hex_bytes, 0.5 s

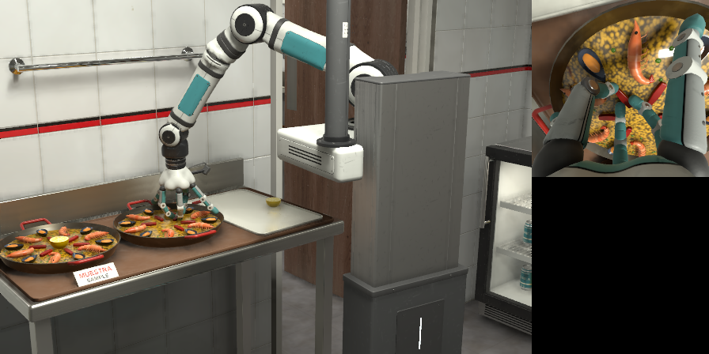R -264 660 2061, 1 99 11, -39 11 -92, 25, tips 0 -19 146, 106 -34 136, 13 18 146, -12 17 146, -106 -34 136. Base. Camera 705, 0 26 97, 100 0 0

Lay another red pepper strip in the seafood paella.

7FB7FA80B800800800D168007D68107E080D82383482180E7D381880C81580D819800800800
